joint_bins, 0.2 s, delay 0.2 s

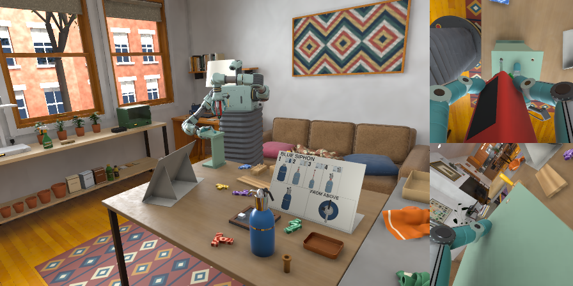R joints 38 33 -47 94 -74 49 -91, 501 -4 234, 17 98 -11, 13 -14 -98, 8, tips 0 -22 146, 1 6 144, -8 5 142. L joints 110 15 -92 90 -109 116 57, 461 27 395, 0 2 -100, 94 35 1, 38, tips 0 24 145, 21 -20 145, -28 -6 145. Torso joints 409. Base. Camera 2244 937 705, -85 -46 -26, -46 89 -7

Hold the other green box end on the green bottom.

128 128 128 128 128 128 128 80 128 128 128 128 128 128 128 128 128 128 128 128 128 128 128 128 43 128 128 128 128 128 128 128 128 128 128 128 128 128
